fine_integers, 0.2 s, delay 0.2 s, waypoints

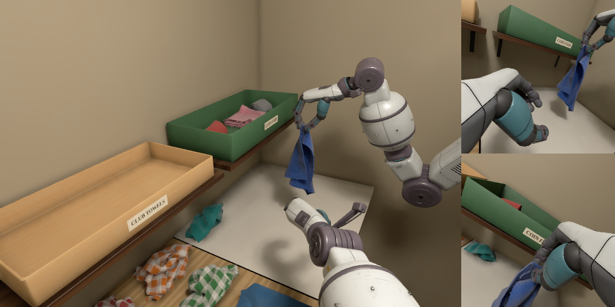R 603 -137 1175, 30 3 -95, 95 9 30, 3, tips 22 48 152, 30 71 154, 6 72 153. L 463 90 994, 8 -80 -60, -98 6 -21, 41, tips 21 -27 153, 30 -88 155, 6 -88 155. Base. Camera 200 774 1518, 57 -71 -41, -79 -61 -5
60270,-13689,117526,19673,21549,3385,337,2223,4789,15173,2981,7149,15359,597,7183,15346,46269,8982,99375,15716,-18547,10040,4067,2136,-2739,15322,2994,-8848,15460,575,-8844,15452,0,0,0

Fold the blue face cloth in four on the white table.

60264,-13711,117437,19668,21551,3386,0,2219,5379,14952,2956,6696,15243,609,7049,15265,46265,8954,99375,15715,-18548,10042,4096,2144,-2735,15330,2997,-8843,15462,571,-8930,15460,86,-40,-1
